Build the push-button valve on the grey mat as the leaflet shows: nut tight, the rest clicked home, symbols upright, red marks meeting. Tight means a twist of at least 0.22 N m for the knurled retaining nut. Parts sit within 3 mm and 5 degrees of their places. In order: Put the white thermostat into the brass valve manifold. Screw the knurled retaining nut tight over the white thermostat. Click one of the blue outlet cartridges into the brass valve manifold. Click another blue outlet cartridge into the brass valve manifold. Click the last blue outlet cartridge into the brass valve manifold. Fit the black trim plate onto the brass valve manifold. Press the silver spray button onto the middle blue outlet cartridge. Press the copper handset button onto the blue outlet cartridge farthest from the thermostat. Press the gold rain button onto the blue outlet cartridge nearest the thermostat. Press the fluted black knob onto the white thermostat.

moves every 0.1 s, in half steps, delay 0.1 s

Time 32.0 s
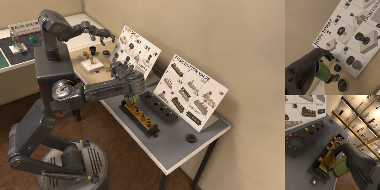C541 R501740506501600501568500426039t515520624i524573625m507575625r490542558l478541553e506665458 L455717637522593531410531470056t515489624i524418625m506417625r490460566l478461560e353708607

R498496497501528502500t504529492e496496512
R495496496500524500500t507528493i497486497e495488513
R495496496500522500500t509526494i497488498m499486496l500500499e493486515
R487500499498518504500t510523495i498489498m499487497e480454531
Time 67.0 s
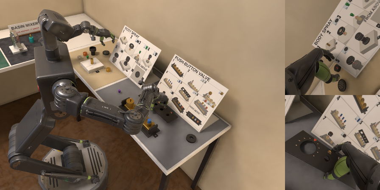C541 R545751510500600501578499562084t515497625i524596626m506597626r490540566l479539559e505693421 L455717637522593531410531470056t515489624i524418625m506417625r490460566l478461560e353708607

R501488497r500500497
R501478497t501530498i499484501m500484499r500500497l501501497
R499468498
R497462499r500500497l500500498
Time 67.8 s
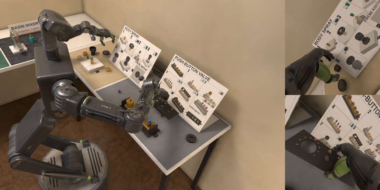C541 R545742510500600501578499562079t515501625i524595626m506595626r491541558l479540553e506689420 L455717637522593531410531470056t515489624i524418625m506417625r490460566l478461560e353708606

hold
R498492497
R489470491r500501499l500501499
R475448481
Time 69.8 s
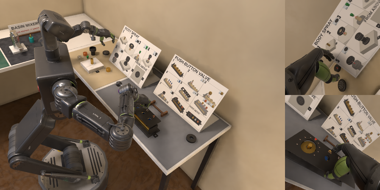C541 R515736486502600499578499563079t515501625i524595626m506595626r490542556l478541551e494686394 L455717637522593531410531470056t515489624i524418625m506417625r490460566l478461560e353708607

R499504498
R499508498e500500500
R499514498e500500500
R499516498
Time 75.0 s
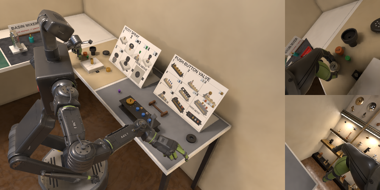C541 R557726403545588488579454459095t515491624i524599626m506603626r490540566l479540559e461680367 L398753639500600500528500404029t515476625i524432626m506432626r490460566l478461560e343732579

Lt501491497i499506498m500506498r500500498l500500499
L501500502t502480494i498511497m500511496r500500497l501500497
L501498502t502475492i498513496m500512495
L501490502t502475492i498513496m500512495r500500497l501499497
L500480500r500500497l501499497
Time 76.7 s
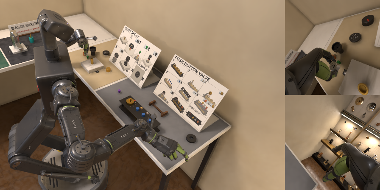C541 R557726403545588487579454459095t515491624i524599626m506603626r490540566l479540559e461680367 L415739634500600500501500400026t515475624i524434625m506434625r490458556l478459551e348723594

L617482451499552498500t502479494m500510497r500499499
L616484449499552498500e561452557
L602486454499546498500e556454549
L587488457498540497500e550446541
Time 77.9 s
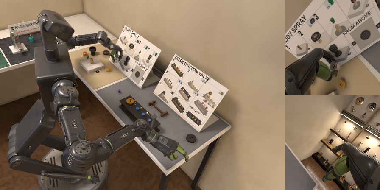C541 R557726403545588487579454459095t515491624i524599626m506603626r490540566l479540559e461681367 L478731600499600500413499450026t515475624i524433625m506434625r490457556l478458551e395714614

L585490408499558498500
L577490403499560498500
L569490396499560498500
L562492392499560498500
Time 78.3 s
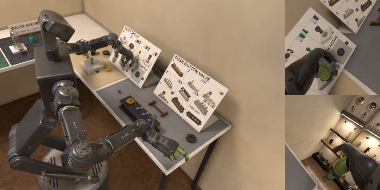C541 R558726403545588487579454459095t515491624i524599626m506603626r490540566l479540559e461681367 L497729580500600500400500493026t515475624i524434625m506434625r490457556l478458551e416718608

L557492388499558498500
L548492387499558498500
L540494382499558498500
L535494381499556498500
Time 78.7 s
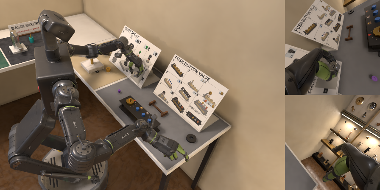C541 R558727403545588487579454459095t515491624i524599626m506603626r490540566l479540559e461681367 L509728558500600500405499532026t515475624i524434625m506434625r490457556l478458551e430717600

L529494380499554498500
L524496379499554498500
L520498377499554498500
L517498377497552499500
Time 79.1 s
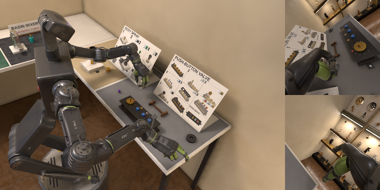C541 R558727403545588487579454459095t515491624i524599626m506603626r490540566l479540559e461680367 L517727528500600500431500573026t515475624i524434625m506434625r490457556l478458551e450714582

L513498377498550501500
L511500378500550500500
L508504378499552498500e547456414
L505508380499550498500e545436421
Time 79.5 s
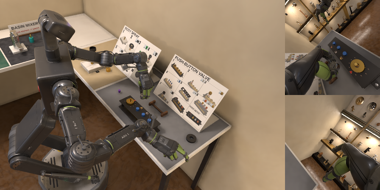C541 R558726403545588487579454459095t515491624i524599626m506603626r490540566l479540559e461680367 L521728504499600500460499592026t515475624i524434625m506434625r490457556l478458551e459710567

L502512401499540498500e534438433
L500516430499530498500e519456446
L498512465499518498500e509476467
L496504491
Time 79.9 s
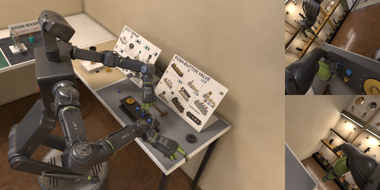C541 R558727403545588488579454459095t515491624i524599626m506603626r490540566l479540559e461681367 L522731481500600501491499600026t515475624i524434625m506434625r490457556l478458551e467698552

L497498502
hold
hold
hold
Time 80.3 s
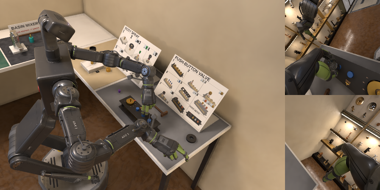C541 R558726403545588488579454459095t515491624i524599626m506603626r490540566l479540559e461680367 L522731480500600500493500600026t515475624i524434625m506434625r490457556l478458551e467697551

hold
L494496502
hold
hold
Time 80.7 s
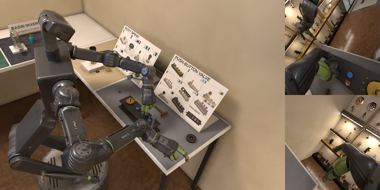C541 R558726403545588488579454459095t515491624i524599626m506603626r490540566l479540559e461680367 L522731480500600500493500600026t515475624i524434625m506434625r490457556l478458551e467697552

hold
L497498499500490500500e500494507
L496498498499480498500e500488522
L496496501499476498500e499482527
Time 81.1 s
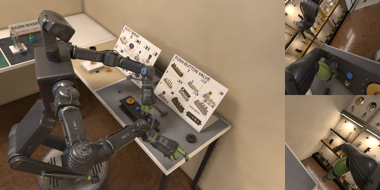C541 R558727403545588488579454459095t515491624i524599626m506603626r490540566l479540559e461681367 L522732480501600500486500599026t515475624i524434625m506434625r490457556l478458551e467696554

L494496502498478501500e500480522
L496498501498486501500
hold
hold
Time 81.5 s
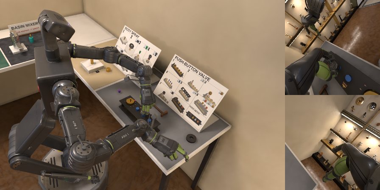C541 R558726403545588487579454459095t515491624i524599626m506603626r490540566l479540559e461680367 L522731479500600500475500597026t515475624i524434625m506434625r490457556l478458551e467694558

hold
L497500502e502494499
L498504504e501490502
L498508504e503492498
L497512502e502494499
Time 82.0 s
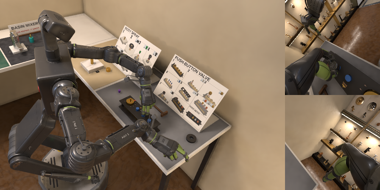C541 R558727403545588488579454459095t515491624i524599626m506603626r490540566l479540559e461681367 L522732480500600500475500597026t515475624i524434625m506434625r490457556l478458551e467693558

L497514502e502496499
L497516499e501500497
L497518502t502479494i498512496e502498496
L497512502e502498496
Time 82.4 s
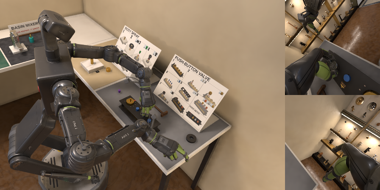C541 R558727403545588488579454459095t515491624i524599626m506603626r490540566l479540559e461681367 L522736480500600500475500597026t515475624i524434625m506434625r490457556l478458551e467692559

L497508502e503500493
hold
Lt503477493i498513496m500510497
Lt503476492
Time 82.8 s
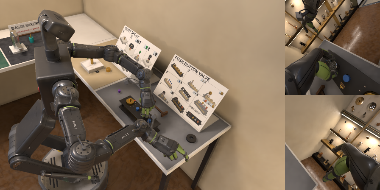C541 R558726403545588488579454459095t515491624i524599626m506603626r490540566l479540559e461680367 L522737479500600499475501597026t515474624i524434625m506434625r490457556l478458551e467691559

Lm500511496
L498502504
L498498504
L497494502
L497492502e502486499
hold
Lt502478493m499511496
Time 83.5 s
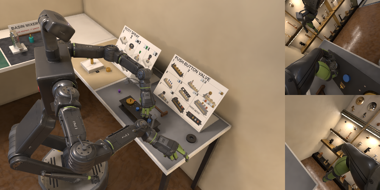C541 R558727403545588488579454459095t515491624i524599626m506603626r490540566l479540559e461680367 L522737479500600499475500597026t515474624i524433625m507433625r490457556l478458551e467690559

hold
hold
L497488502
L497482502502502499500t503479494m500510497
L497478502502504499500
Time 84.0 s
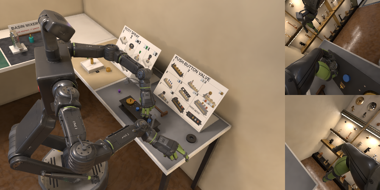C541 R558727403545588488579454459095t515491624i524599626m506603626r490540566l479540559e461680367 L522736480500600499475501597026t515474624i524433625m506433625r490457556l478458551e467689560

L497482502500510500500
L497486502498520501500e506490481
L497488499500528500500t502479494i498512497m500509497e506484474
L497490499500520500500t501480494e506488477
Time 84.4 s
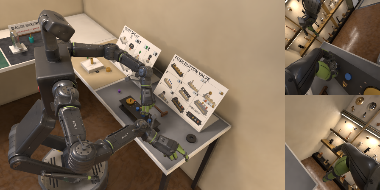C541 R558727403545588487579454459095t515491624i524599626m506603626r490540566l479540559e461680367 L522732480500600499484501599026t516475624i524434625m506434625r490457556l478458551e468687558

Lm500508497
hold
Lt502481495i498511497
hold
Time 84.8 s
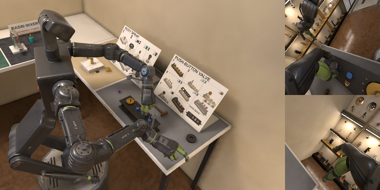C541 R558726403545588487579454459095t515491624i524599626m506603626r490540566l479540559e461680367 L522732480500600500493500600026t515475624i524434625m506434625r490457556l478458551e468686556

hold
L498502501500498500500
L498506501500496500500
L497508502
L497510502
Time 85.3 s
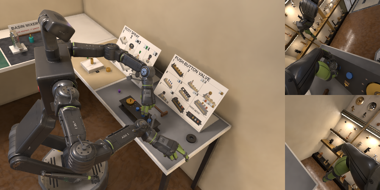C541 R558727403545588488579454459095t515491624i524599626m506603626r490540566l479540559e461680367 L522732480500600500491500600026t515475624i524434625m506434625r490457556l478458551e468686556

L496512501
L497516499
L497518502
L497514502
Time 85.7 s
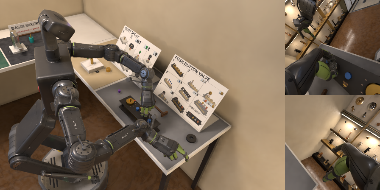C541 R558726403545588488579454459095t515491624i524599626m506603626r490540566l479540559e461680367 L522736480500600500491500600026t515475624i524434625m506434625r490457556l478458551e468688556

L497510502
hold
hold
L498504504t502480494i498512496
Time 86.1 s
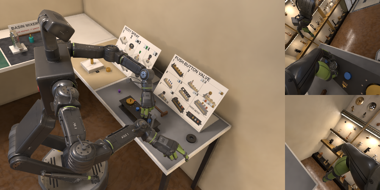C541 R557726403545588488579454459095t515491624i524599626m506603626r490540566l479540559e461680367 L522737479500600499491501600026t515475624i524434625m506434625r490457556l478458551e468689556

L496498505
L495496503502500499500
L497494502
Lt502478493m500510496
hold
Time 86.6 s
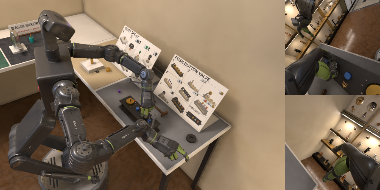C541 R558727403545588488579454459095t515491624i524599626m506603626r490540566l479540559e461680367 L522737479500600500491500600026t515474624i524434625m506433625r490457556l478458551e468689556

hold
L497496502t502483495i498510497m499508497
Lt501494499i499503499m500503499
L497498502t500501500i500499500m500499500
Lt500503500i500497500m501497500
L497496502t500505500i500496500m500495500
L497492502t500517500i500483500m500484500r500502504l500502504
L493468507t500514500m500483500r500501503l500501503
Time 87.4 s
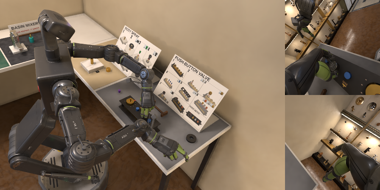C541 R558726403545588488579454459095t515491624i524599626m506603626r490540566l479540559e461680367 L522736480500600500491500600032t515477624i524430625m507430625r490457556l478458551e468689556

L485446517t500510500i500489500m500489500r500502507l501502506
L459450550498504494500r500501504l501500503e483474575
L433466585495506489500l500500503e465486621
L419476604494508487500m500501500r500500502l500500502e447498634
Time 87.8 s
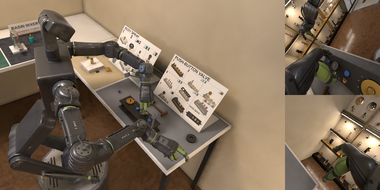C541 R558727403545588488579454459095t515491624i524599626m506603626r490540566l479540559e461680367 L518728484503600500492501600061t515491624i524415625m507415625r490460562l478460556e467684565

L417480606495508486500r500500502e434500626
L419482602499508491500r500500502e428498610
L421484601502508499500r500500502l501500501e429496590
L424486601504508509500r500500502
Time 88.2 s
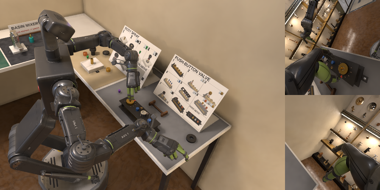C541 R557726403545588488579454459095t515491624i524599626m506603626r490540566l479540559e461681367 L498723510513599496498504600061t515491624i524415625m506415625r490460564l478460558e448683597

L423486604507506517500
L423488604505506518500l500501501
L423488604503508515500e419498556
L423490607501508509500e407492555
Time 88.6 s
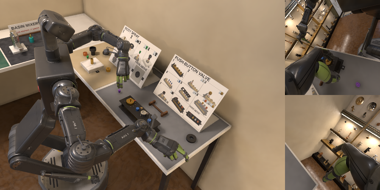C541 R558726403545588488579454459095t515491624i524599626m506603626r490540566l479540559e461680367 L481721532503600499503501600061t515491624i524415625m506415625r490460566l479461559e430683611

L423492607501508504500
L422492605502508503500
L422492605501508502500
L423496607501508502500
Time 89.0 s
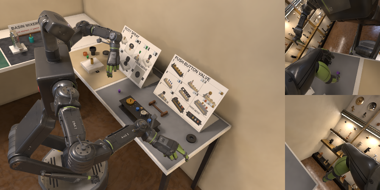C541 R557726403545588488579454459095t515491624i524599626m506603626r490540566l479540559e461681367 L466719552501600500508500600061t515491624i524415625m506415625r490460566l479461560e412683619

L423496607501508502500e388490514
L423498607499508503500e394486505
L424500608499508503500
L426502607501508502500
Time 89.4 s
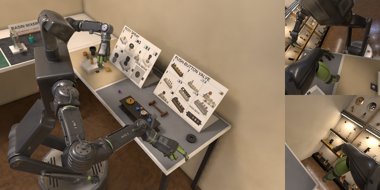C541 R557726403545588488579454459095t515491624i524599626m506603626r490540566l479540559e461680367 L449718574501600500513500599061t515491624i524415625m506415625r490460566l479461560e387681622

L427502609501508502500
L427504609501508502500
L428506608501508502500
L430510609499508503500
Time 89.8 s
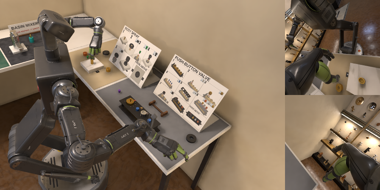C541 R557726403545588488579454459095t515491624i524599626m506603626r490540566l479540559e461681367 L433719598501600500519500598061t515491624i524415625m506415625r490460566l479461560e369680619

L433514607499508503500
L442516591501506502500
L451516577501504502500
L456518574501506502500
